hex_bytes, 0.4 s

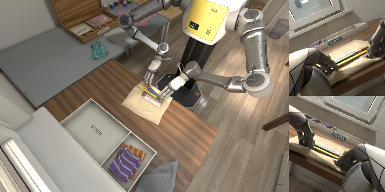R 110 771 640, -1 92 -39, -60 -31 -73, 89, tips 10 -2 134, 25 104 136, 6 104 136, -11 104 131. L 183 771 549, -38 92 -8, 60 31 73, 89, tips 10 2 134, 25 -104 135, 6 -104 136, -12 -104 131. Base. Camera 774, 5 83 56, 100 -6 0

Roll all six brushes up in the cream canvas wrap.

83684D72C8297BF8162857FE81380280080080080D7F47F78037F27FE82A7BA72C7C07D28022708067F380180180F80080E8017FC80C80D800800800800
